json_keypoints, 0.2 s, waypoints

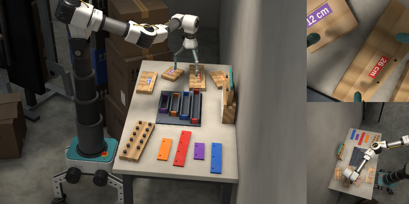R 576 177 66, 1 0 -100, 100 7 1, 146, tips 0 -79 199, 69 40 200, -69 39 199. Base. Camera 652 -2071 1381, -10 82 -57, 99 13 0
{"arm": {"points": [575.2, 176.6, 186.0, 493.5, 171.2, 65.4, 658.7, 182.0, 66.6], "thumb": [0.0, -79.1, 199.3], "index": [68.6, 39.7, 199.5], "middle": [-68.8, 39.3, 199.1]}, "base": [0.0, 0.0, 0.000]}

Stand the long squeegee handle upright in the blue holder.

{"arm": {"points": [580.6, 176.1, 182.8, 498.2, 171.0, 62.6, 663.5, 182.3, 63.1], "index": [68.6, 39.5, 199.2], "middle": [-69.0, 39.2, 199.0]}, "base": [38.0, -0.9, 0.000]}
